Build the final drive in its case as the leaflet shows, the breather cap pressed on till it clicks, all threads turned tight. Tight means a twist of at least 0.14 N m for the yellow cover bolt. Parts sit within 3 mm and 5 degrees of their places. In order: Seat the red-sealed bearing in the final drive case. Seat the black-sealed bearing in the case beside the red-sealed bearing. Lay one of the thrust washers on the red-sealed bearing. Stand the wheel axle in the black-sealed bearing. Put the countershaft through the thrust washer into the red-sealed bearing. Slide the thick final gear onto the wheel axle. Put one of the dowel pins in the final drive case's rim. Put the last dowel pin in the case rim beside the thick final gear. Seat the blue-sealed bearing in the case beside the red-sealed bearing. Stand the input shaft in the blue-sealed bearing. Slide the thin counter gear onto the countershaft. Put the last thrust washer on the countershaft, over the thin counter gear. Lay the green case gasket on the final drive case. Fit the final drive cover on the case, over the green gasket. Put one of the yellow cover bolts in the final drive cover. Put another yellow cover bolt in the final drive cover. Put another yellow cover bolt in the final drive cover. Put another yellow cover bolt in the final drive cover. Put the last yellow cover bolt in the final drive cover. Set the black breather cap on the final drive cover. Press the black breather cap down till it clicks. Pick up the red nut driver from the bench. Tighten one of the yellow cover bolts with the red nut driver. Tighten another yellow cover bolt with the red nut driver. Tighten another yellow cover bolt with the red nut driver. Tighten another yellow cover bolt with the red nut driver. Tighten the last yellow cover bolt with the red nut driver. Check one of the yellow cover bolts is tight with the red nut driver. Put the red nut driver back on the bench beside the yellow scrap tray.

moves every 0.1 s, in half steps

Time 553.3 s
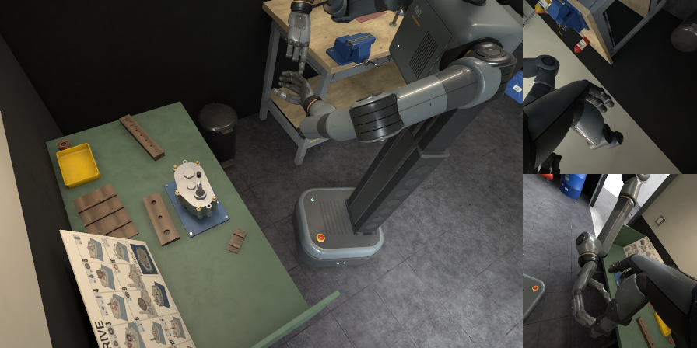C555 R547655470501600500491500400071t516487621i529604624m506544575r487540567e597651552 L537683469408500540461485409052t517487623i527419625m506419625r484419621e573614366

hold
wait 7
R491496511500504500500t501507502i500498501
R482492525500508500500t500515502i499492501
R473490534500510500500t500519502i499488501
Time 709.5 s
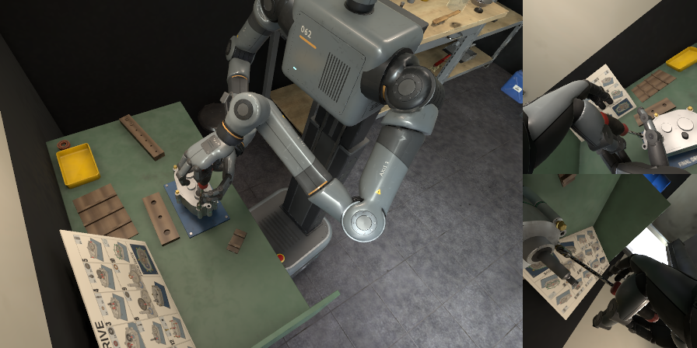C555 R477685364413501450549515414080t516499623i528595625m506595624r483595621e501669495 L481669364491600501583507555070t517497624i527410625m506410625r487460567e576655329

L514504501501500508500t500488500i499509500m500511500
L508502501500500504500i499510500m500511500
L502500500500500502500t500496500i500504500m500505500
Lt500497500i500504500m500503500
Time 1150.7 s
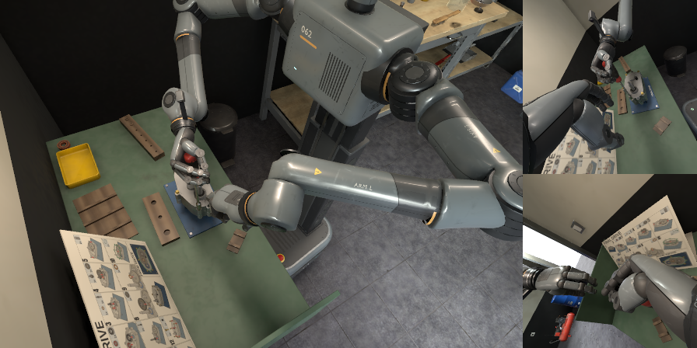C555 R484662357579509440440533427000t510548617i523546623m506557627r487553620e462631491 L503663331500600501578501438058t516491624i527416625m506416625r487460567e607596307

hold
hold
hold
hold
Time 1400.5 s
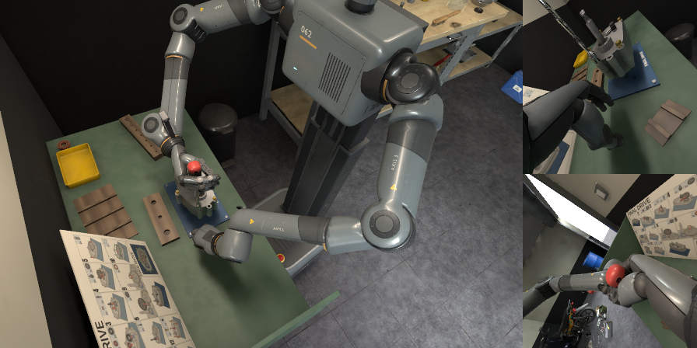C555 R489670361598498479480525405000t516554618i524549622m506545621r487553620e461638477 L488734341500600500579500438058t516491624i527416625m506416625r487460567e578636314

Rm500499500r500499500
R500500502502502500500
R498500498502514500500r500499500
R496500494502524500500m500501501
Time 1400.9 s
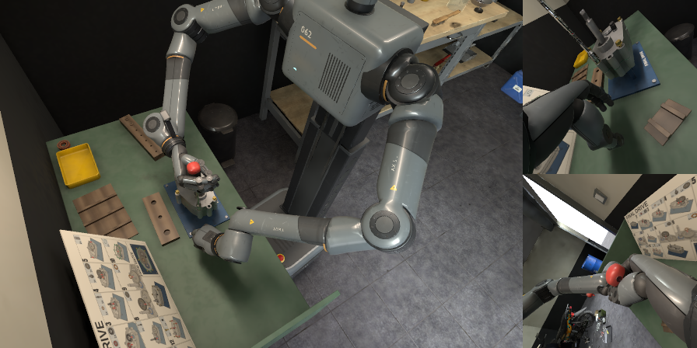C555 R489670360596498473474525407000t516557617i523546621m506544621r487553620e461639478 L488734341500600500579500438058t516491624i527416625m506416625r487460567e578636314

R498500496502520498500t503507496m500499500
hold
hold
Rt504508496
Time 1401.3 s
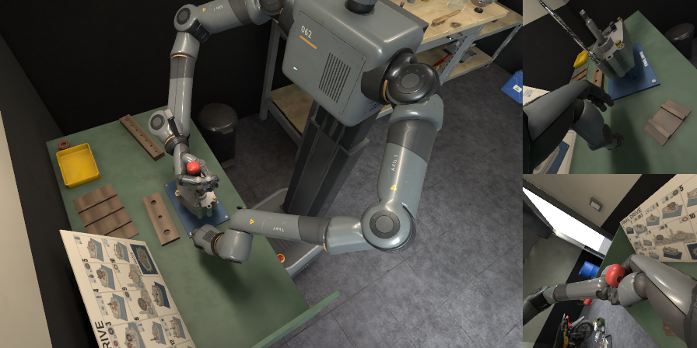C555 R488670359594497467469525408000t516556617i523545621m506543620r487553620e463640481 L488734341500600500579500438058t516491624i527416625m506416625r487460567e578636314

Rm500501501
Ri500497499
R500502502m500502502
R500502502m500503502
Ri500498499r500497499
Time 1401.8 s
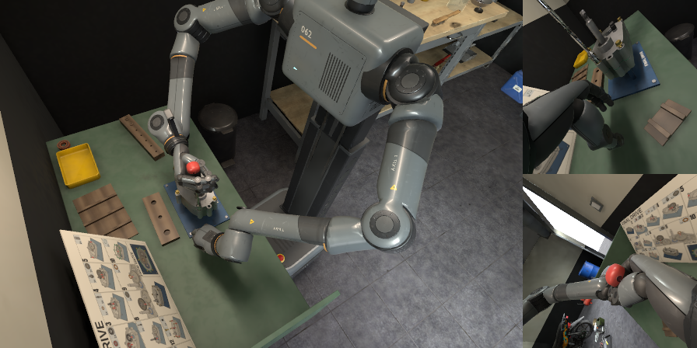C555 R488670359594498467469524408000t515555617i523544620m506542619r487555621e463640481 L488734341500600500579500438058t516491624i527416625m506416625r487460567e578636314

hold
hold
R498502498502514498500
R496502496502526498500
R498500498504520498500t504507497i500497499m500500501r500498499
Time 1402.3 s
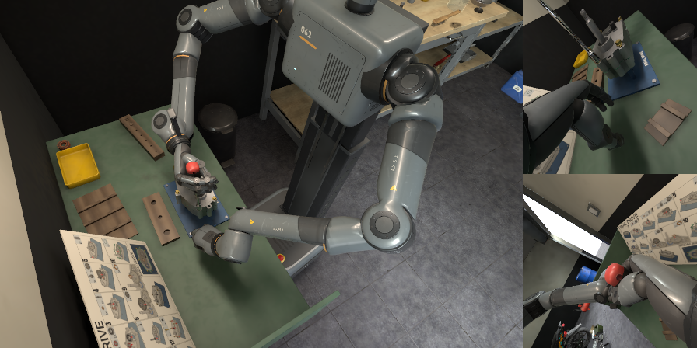C555 R488670358591498459460524411000t516557617i523545620m506544620r487553620e465642484 L488734341500600500579500438058t516491624i527416625m506416625r487460567e578636314

hold
hold
R500500498
hold
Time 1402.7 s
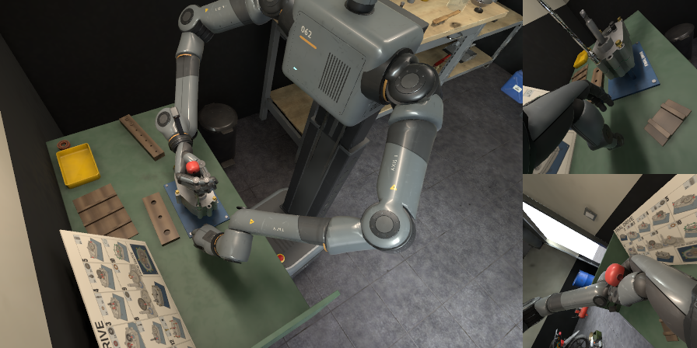C555 R488670358590498456458526413000t516557617i523545620m506543621r487553619e465642485 L488734341500600500579500438058t516491624i527416625m506416625r487460567e578636314

hold
Rt504507497
hold
Rm500501501
Rt504508496r500499500
R502498500
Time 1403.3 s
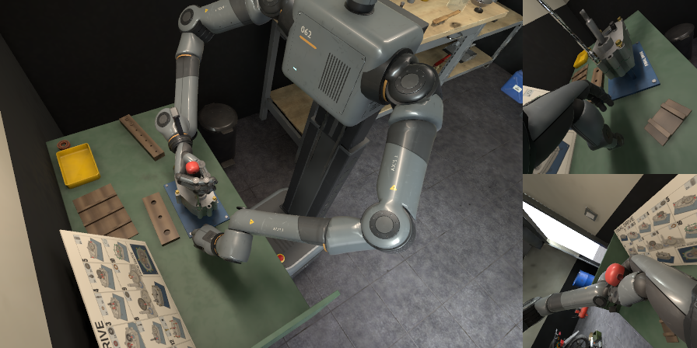C555 R487670358590499456458525413000t515556617i523544620m506542620r487555620e465643485 L488734341500600500579500438058t516491624i527416625m506416625r487460567e578636314

Rm500503502
R500500498502508498500
R500500496502518498500
R500500498502520498500t503506497m500499500
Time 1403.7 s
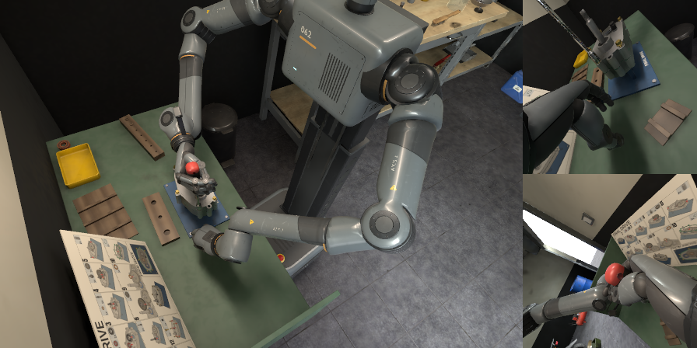C555 R487670357586498449451526417000t516559616i523544620m506544621r487554620e467644487 L488734341500600500579500438058t516491624i527416625m506416625r487460567e578636314

hold
hold
hold
Rm500501500
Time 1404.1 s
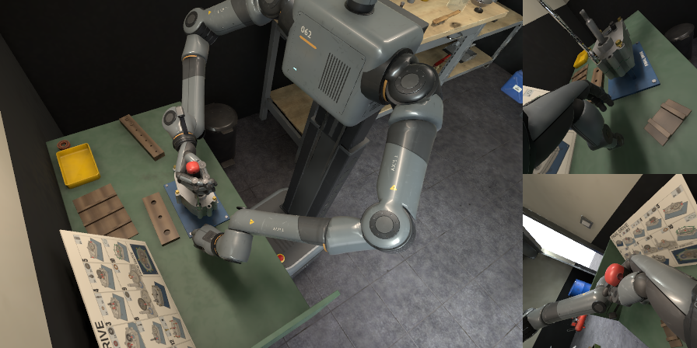C555 R487670356585498447449526418000t516557616i523544620m506543621r487554620e469646488 L488734341500600500579500438058t516491624i527416625m506416625r487460567e578636314

Rt504506497
R500498500500508500500
R498498496502518498500t504507497m500502502
R498500496502520498500t503505498m500500501
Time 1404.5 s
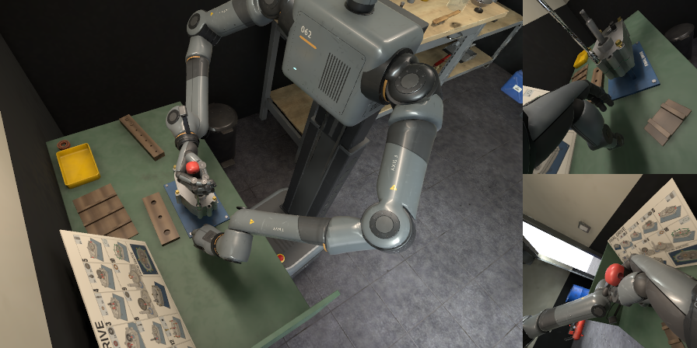C555 R486670356580498440443526422000t516558616i523544620m506544621r487553620e471648489 L488734341500600500579500438058t516491624i527416625m506416625r487460567e578636314

R498500498r500499500
Rm500499499
R498500500502502500500t504506497
hold
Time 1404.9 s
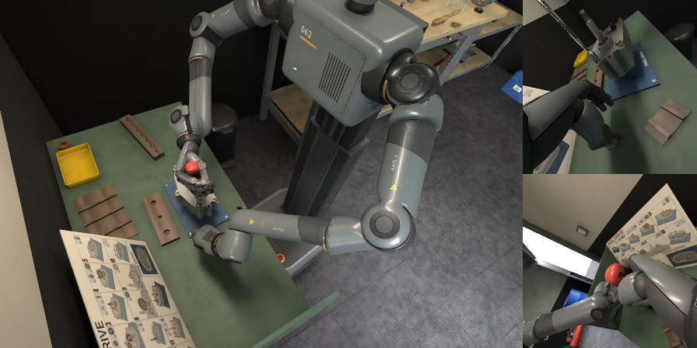C555 R486670355578498438440526424000t516558616i523544620m506543620r487554620e473650490 L488734341500600500579500438058t516491624i527416625m506416625r487460567e578636314

Rm500501501r500498499
R502500500502506498500
R498500496502518498500
R496500496502520498500t503506497m500499500r500499500
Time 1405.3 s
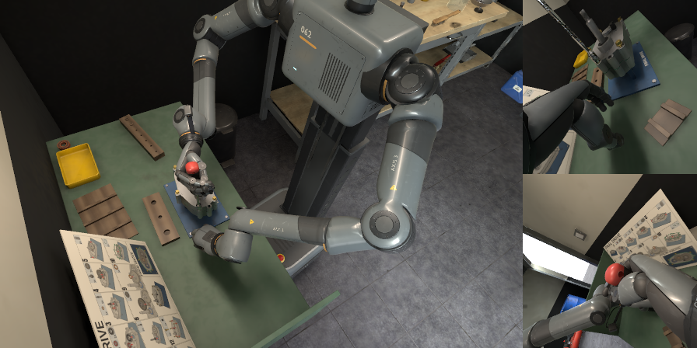C555 R486670354573498432435526429000t516558616i523544620m506544621r487553620e475652491 L488734341500600500579500438058t516491624i527416625m506416625r487460567e578636314

hold
R500500500500504500500
hold
hold
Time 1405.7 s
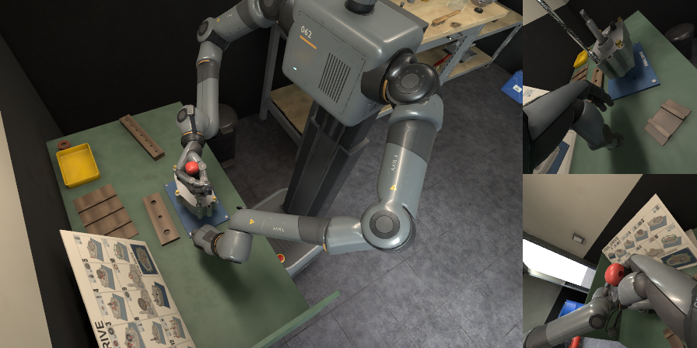C555 R485670354571498430433526431000t516558616i523544620m506543621r487553620e478655492 L488734341500600500579500438058t516491624i527416625m506416625r487460567e578636314

R500498500506500494500
R500498500511500489500
R500500502511500487500m500501501
R502500504513502487500t504507497m500502501
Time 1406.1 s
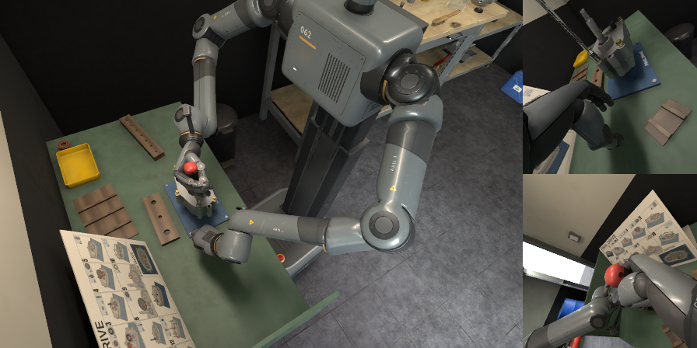C555 R484670354572498430435532432000t515557616i523544620m506542620r487557621e475652492 L488734340500600501579500438058t516491624i527416625m506416625r487460567e578636314

R504500504511502489500r500497499
R508500507509502491500m500503502
Rm500504503
R508500505
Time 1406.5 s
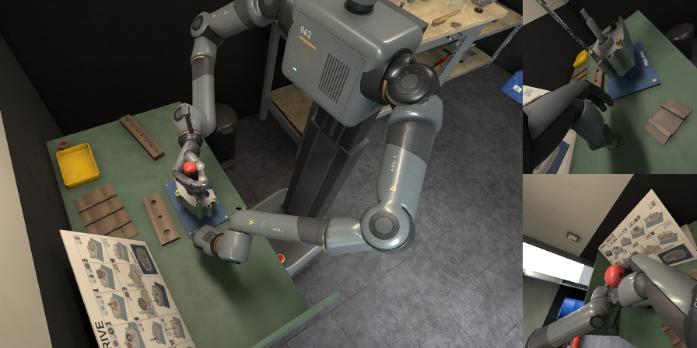C555 R484670354572498431435533432000t515556616i523544620m506542620r486560621e474650492 L488734340500600501579500438058t516491624i527416625m506416625r487460567e578636314

R508500505509506491500
R508500505509514491500
R508500505509522489500
R508500505509518489500
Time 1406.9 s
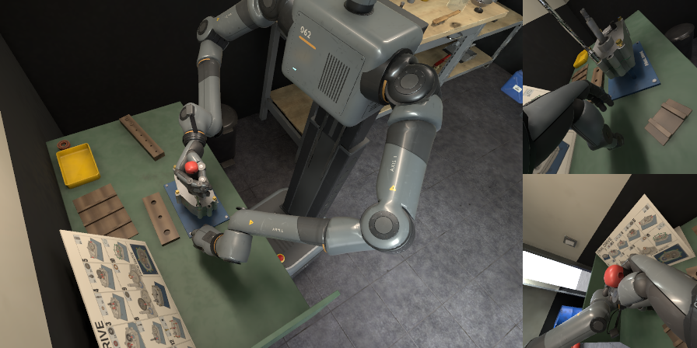C555 R484670354565498424429535438000t516557616i523544620m506543621r486558621e478654493 L488734341500600500579500438058t516491624i527416625m506416625r487460567e578636314

Rr500494498
Ri500498500r500495498
hold
R506498502505504492500m500504503r500496498
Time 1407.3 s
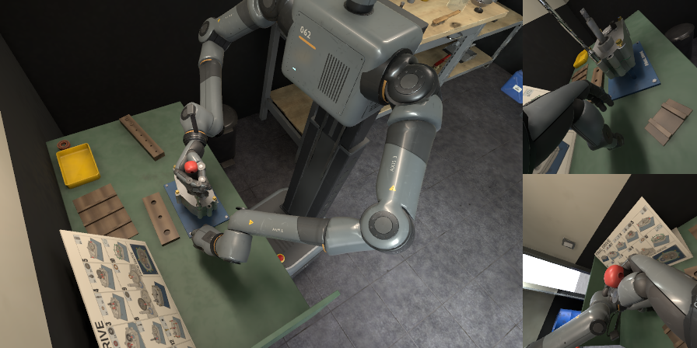C555 R483671354565498424429535439000t516556617i523544620m506542620r486558620e479655493 L488734340500600501579500438058t516491624i527416625m506416625r487460567e578636314

R504498500505514492500
R500498498507522492500r500497499
R502498498507518490500t505509496m500506504r500498499
R502500500505510492500t504507497i500497498m500500499r500499500
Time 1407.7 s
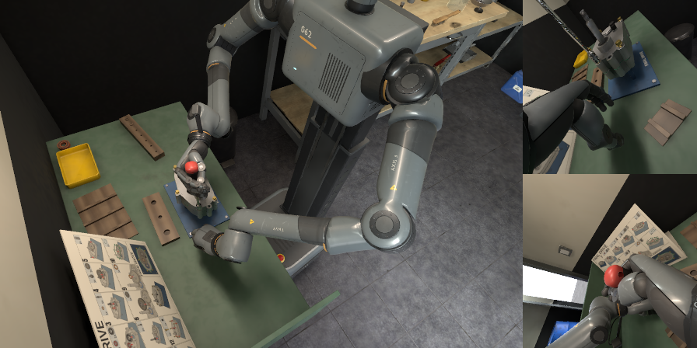C555 R483670353556498417423536447000t516558616i523545621m506545622r486558619e485661493 L488734341500600500579500438058t516491624i527416625m506416625r487460567e578636314

R502500502t503506497m500498498
Rm500498499r500499500
hold
R500500498502512496500m500500501e530522498
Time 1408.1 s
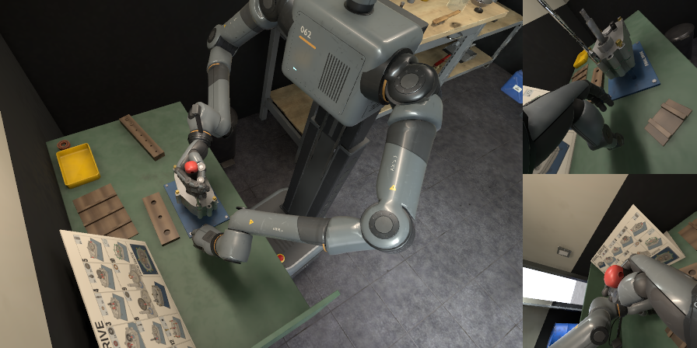C555 R482670353555499416422536448000t516557616i523544620m506543620r486560620e486661494 L488734341500600500579500438058t516491624i527416625m506416625r487460567e578636314

R498500498502522494500i500498499
R500500500502518494500m500501501
hold
hold
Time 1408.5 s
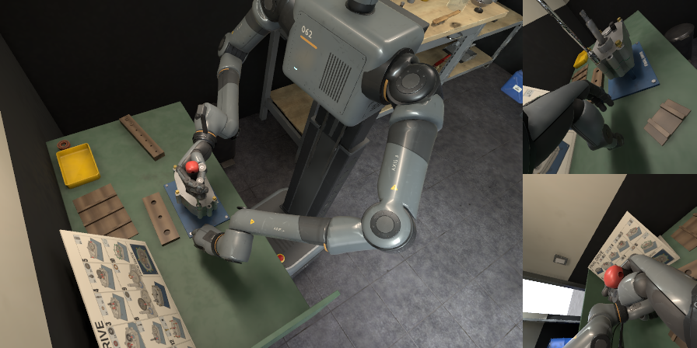C555 R482670352547498412418537456000t516557617i523544620m506543621r486560620e494667493 L488734341500600500579500438058t516491624i527416625m506416625r487460567e578636314

hold
R498500500505512492500
R496500500507522488500i500498500
R502500500507518488500i500497499m500499500r500499500
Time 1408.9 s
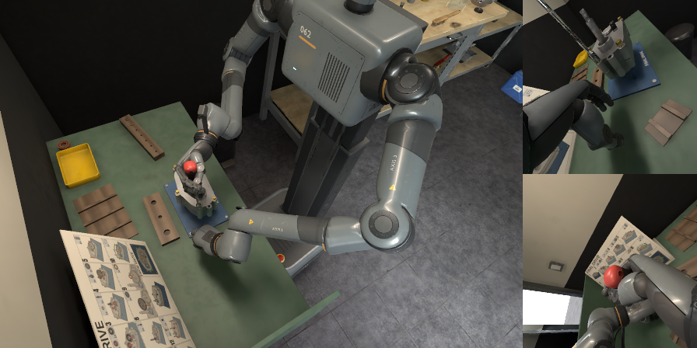C555 R480671352539499408416540464000t516558616i523544620m506544621r486560620e499669492 L488734341500600500579500438058t516491624i527416625m506416625r487460567e578636314

hold
Ri500496498
R500500500500502494500
hold
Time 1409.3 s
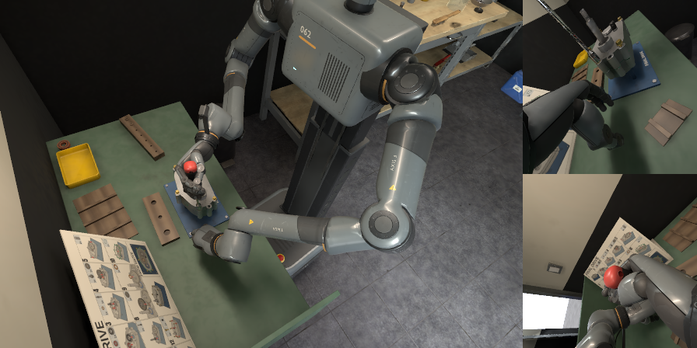C555 R480671352538499407415540465000t516557617i523544620m506543621r486561620e501670491 L488734341500600500579500438058t516491624i527416625m506416625r487460567e578636314

Ri500497499
R506500500502504494500m500501501
R506500500502514494500
R506498500503522492500
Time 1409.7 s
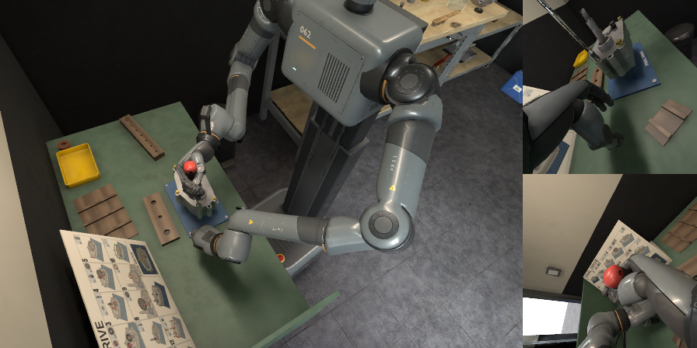C555 R479671351533498406413539469000t516558616i523544620m506544621r486562621e504672490 L487734340500600500579500438058t516491624i527416625m506416625r487460567e578636314

R508498501503518492500m500498499
Rm500499500
R504498502502500498500
hold
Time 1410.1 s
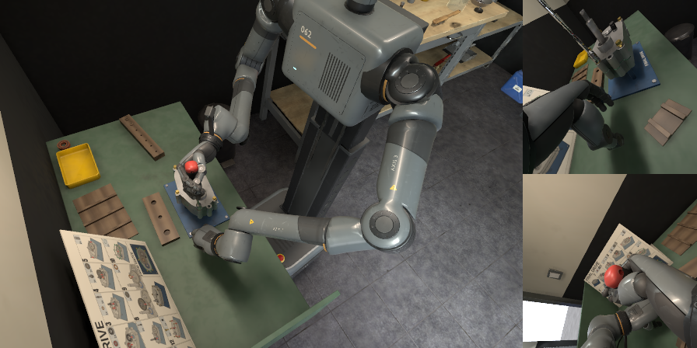C555 R480670351531498405412536470000t516559616i523543620m506543621r486562621e509674489 L488734341500600500579500438058t516491624i527416625m506416625r487460567e578636314

hold
hold
hold
hold
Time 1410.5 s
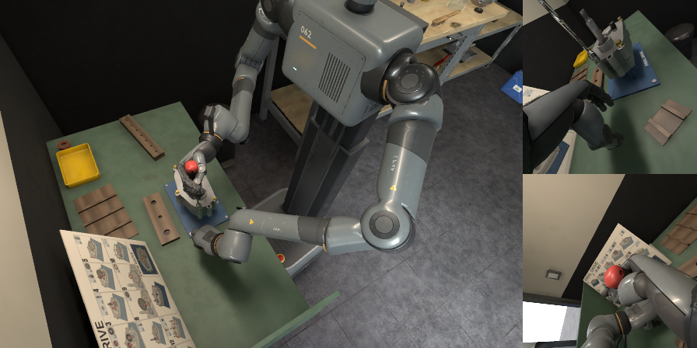C555 R480671351531499405412537471000t516558616i523543620m506542621r486562621e509674489 L488734341500600500579500438058t516491624i527416625m506416625r487460567e578636314

Rm500501500r500498500
hold
hold
R506498500500502494500m500502502r500497499
hold
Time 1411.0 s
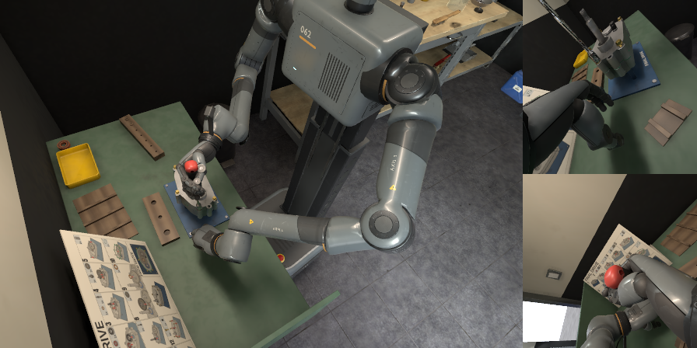C555 R479671351531499405411536471000t515557616i523544620m506542619r486563621e509674489 L488734341500600500579500438058t516491624i527416625m506416625r487460567e578636314

hold
hold
hold
Rt504508497m500504503r500497499
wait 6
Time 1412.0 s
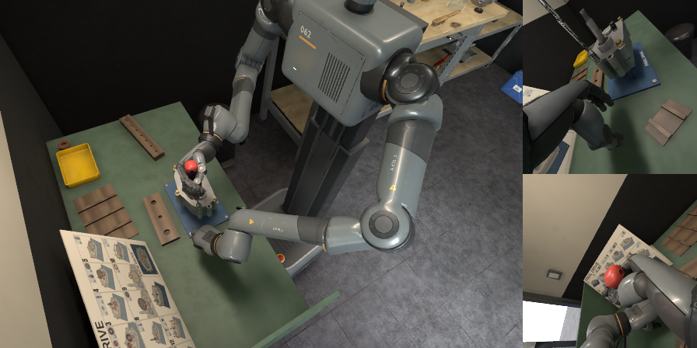C555 R479671351531499405411536471000t515557616i523544620m506541619r486564620e509674489 L488734341500600500579500438058t516491624i527416625m506416625r487460567e578636314

R504500500505510488500
R504500498507516486500
R506500498505514488500t505508497m500505504r500498500
hold
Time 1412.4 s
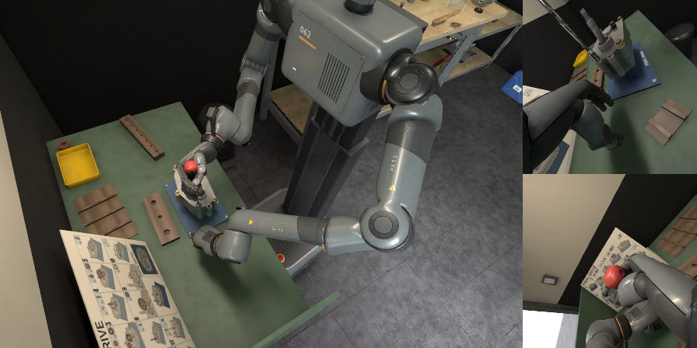C555 R479671351524500403410537477000t515557616i523543620m506542619r486565621e514676487 L488734340500600500579500438058t516491624i527416625m506416625r487460567e578636314

hold
R508498503
hold
R506498500503512488500
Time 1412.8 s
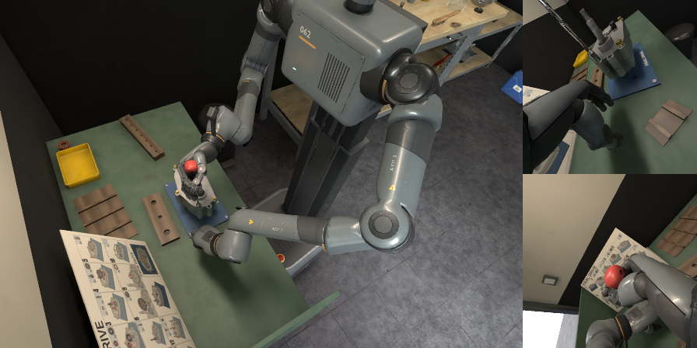C555 R478671351524500403410537478000t515557616i523544620m506542619r486566621e514676487 L488734341500600500579500438058t516491624i527416625m506416625r487460567e578636314

R504500500505518488500
R506500502505514488500
Rt503506498m500498499
Ri500496498
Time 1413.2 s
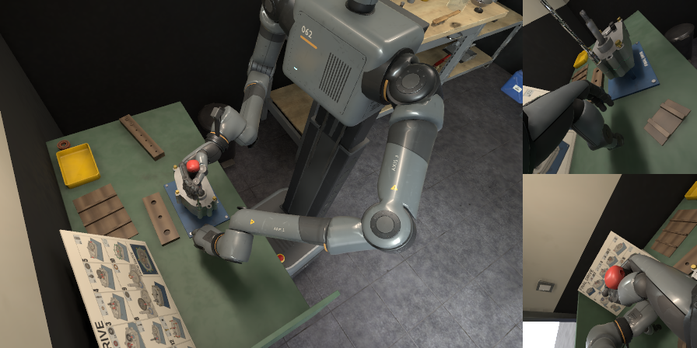C555 R479671351517501402409539485000t516557616i523544620m506543621r486566621e520677485 L488734341500600500579500438058t516491624i527416625m506416625r487460567e578636314

hold
R504498498500502494500t503505498i500498499m500500501r500498499
R506498498500502502500t501502499i500499500m500500501r500499500
R504498498497502508500t500500499i500501501m500501501r500501500
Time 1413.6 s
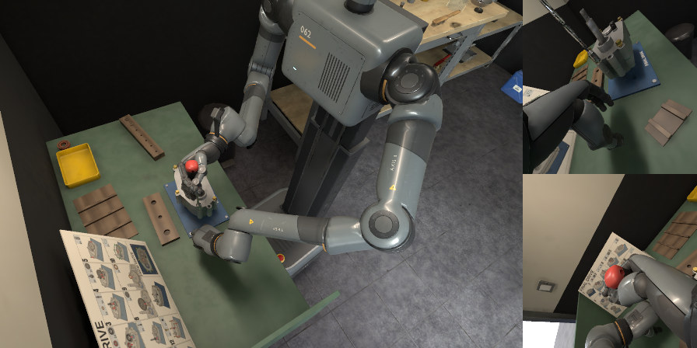C555 R478671351517501401408536484000t515556617i523544620m506542620r486566621e520677485 L488734341500600500579500438058t516491624i527416625m506416625r487460567e578636314

R502498500498502506500t500499500i500502500m500503501
R502498500500500502500t500499500i500503500m500504501r500502500
R502500502499490508500t500498501i500504501m500506502r500503500
R506500504495478516500t499491502i501510503m500511502r499506500
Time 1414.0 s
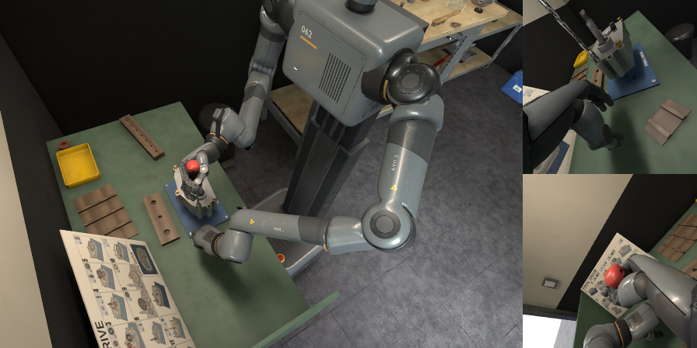C555 R479670351522501403407529479000t515556616i523544619m506542619r485569621e521677485 L488734341500600500579500438058t516491624i527416625m506416625r487460567e578636314

R508500507493466517500t499475506i502521506m500526505r499512500
R512502507493456516500t497469506i502524506m500529505r499513500
R514502507493446514500t499461507i502524507m500527508r499508500
R513502509495440510500t499453508i502523509m500523509r500501500
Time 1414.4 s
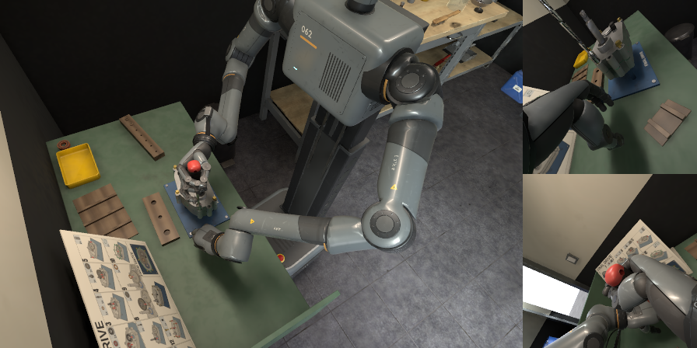C555 R483671353554499416417517446000t516554613i523543617m506546613r484582621e501670492 L488734341500600500579500438058t516491624i527416625m506416625r487460567e578636314

R511502513496438506500t499458508m500525511r500497500e367422502
R511502515496436504500t498468508r500496500e387424481
R511502515496436504500t499492501i501512502m500511503r500496500e405432463
R507500517496438504500t500504500m500503501r500495500e424444450
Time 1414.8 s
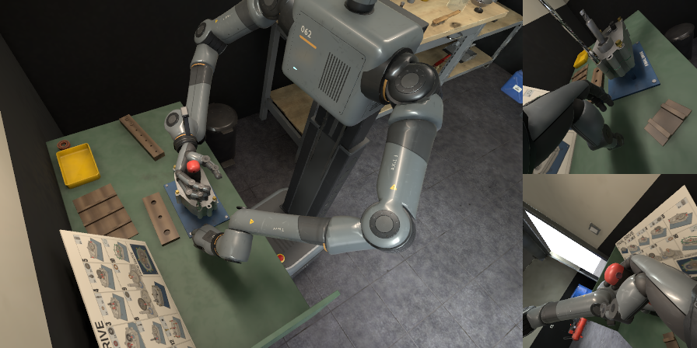C555 R487671357586498450450512414033t514521621i525568626m506572624r485577621e476655489 L488734341500600500579500438058t516491624i527416625m506416625r487460567e578636314

R505500516496444502500t501503501r500495500
R503502514496450502500i500501499m500499500r500495500
R503502512496460502500t501501501m500499500r500496500
R503500508496468502500t501501501r500497500
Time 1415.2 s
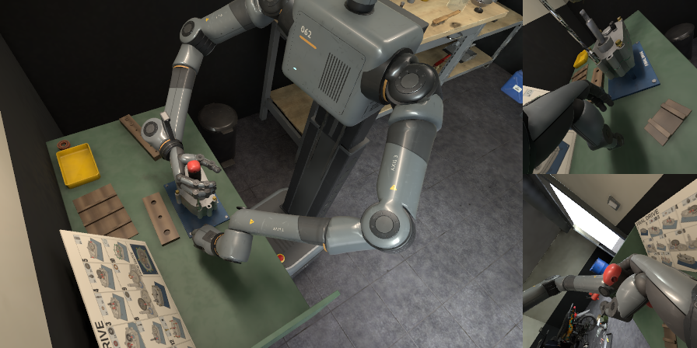C555 R488671361598498481481509402031t515523622i526570625m506571625r485571621e467648477 L488734341500600500579500438058t516491624i527416625m506416625r487460567e578636314

R502500504498482502500
Rt501500501
R502500502m500499500
Rt501500501i500500499
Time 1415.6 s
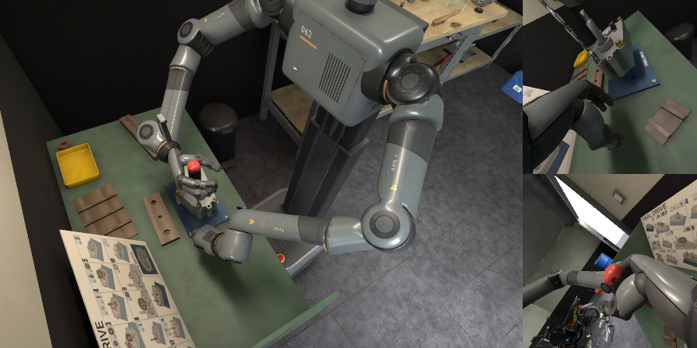C555 R488671362599498486486508401031t516523623i526570625m506571625r485570621e466647474 L488734341500600500579500438058t516491624i527416625m506416625r487460567e578636314

hold
hold
hold
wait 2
R496510502498500500500 L504488498
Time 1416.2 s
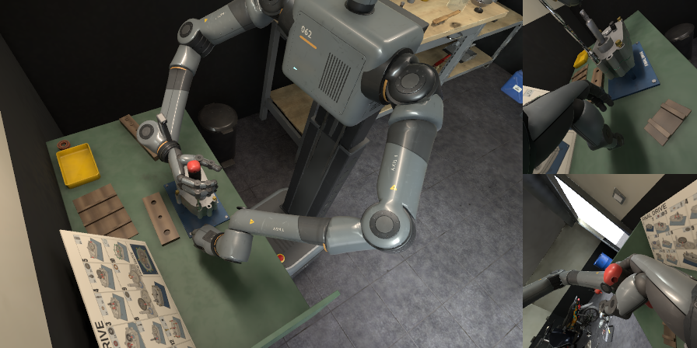C555 R488671362599498486486508401030t516523624i526570624m506570625r485570621e466647474 L488734341500600500579500438058t516491624i527416625m506416625r487460567e578636314

R492520503496500500500t501503500i500498500m500497500r500497500 L506472494500498500500
R492530503494500502500i500499500m500499500 L511456491
R494536502492500501500t501507499i500497500m500498500r500495500 L515442487500498500500
R494540502494500502500t500504500i500497500m500496500 L519428483500496500500
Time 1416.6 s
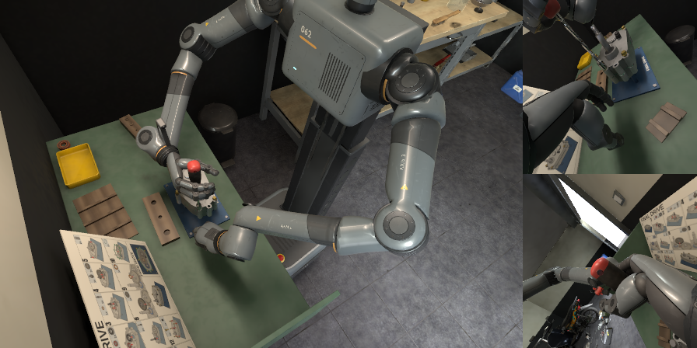C555 R486677362599498486486504401026t517527624i525569624m506569625r486567621e468650472 L490725339500600500579500439058t516491624i527416625m506416625r487460567e583630311

R496536502496500502500t500504500i500496500m500495500r500495500 L521416482500494500500
R494526502t500503500i500496500m500495500r500495500 L522408480e542438479
R492516501498500500500t500504500i500496500m500495500r500495500 L521406482500496498500
R492508501t500504500i500496500m500495500r500495500 L521406484500494498500
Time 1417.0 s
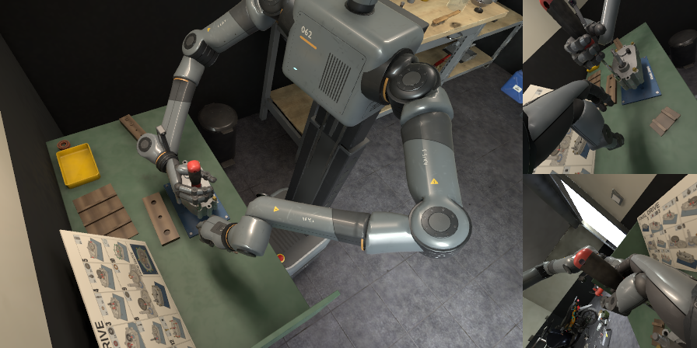C555 R485683363599498486486501401016t517531623i525564624m506563625r486561621e469653469 L495705334500600500582500442058t516491624i527416625m506416625r487460567e592618307

R494502502t500504500i500496500m500495500r500496500 L519406487502494498500
R494498502t500504500i500496500m500496500 L512404495502490498500
Rt500501500m500499500 L506402504500486500500
R496500500t500504499m500499499 L499404516500480500500
